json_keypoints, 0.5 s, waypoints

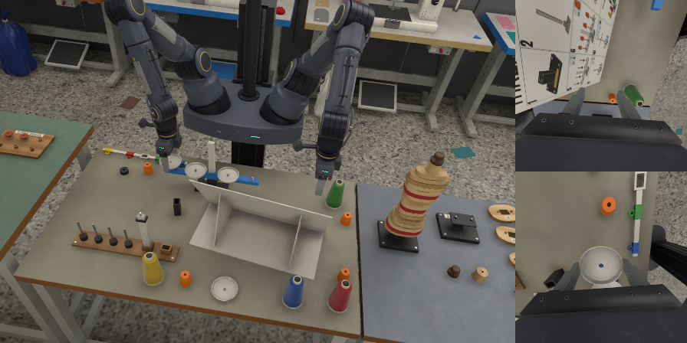R 323 -225 110, 0 0 -100, -100 3 0, 79. L 458 296 237, 0 0 -100, -100 0 0, 60. Base. Camera 1323 175 1099, -71 -6 -70, -14 99 6
{"right": {"points": [322.4, -225.0, 229.8, 371.9, -226.9, 109.9, 273.4, -223.6, 109.7]}, "left": {"points": [457.9, 295.9, 357.0, 418.0, 296.1, 237.0, 497.6, 295.8, 236.9]}, "base": [0.0, 0.0, 0.000]}

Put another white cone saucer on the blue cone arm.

{"right": {"points": [318.8, -221.5, 218.2, 363.3, -222.3, 98.2, 274.7, -221.9, 98.1]}, "left": {"points": [458.2, 295.9, 356.8, 418.4, 296.0, 236.8, 498.0, 295.7, 236.8]}, "base": [-0.2, 0.0, 0.000]}
